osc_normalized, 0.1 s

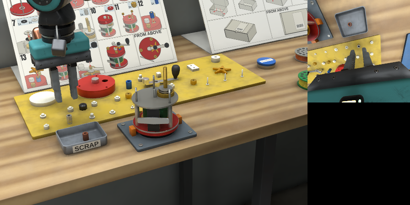R 733 414 78, -1 -1 -100, 32 95 -1, 22. Base. Camera -62 898 515, 66 -60 -45, -69 -73 -3

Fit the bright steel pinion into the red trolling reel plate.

[0.000, -0.004, -0.009, 0.000, 0.000, 0.000, 0.60, 0.000, 0.000, 0.000]
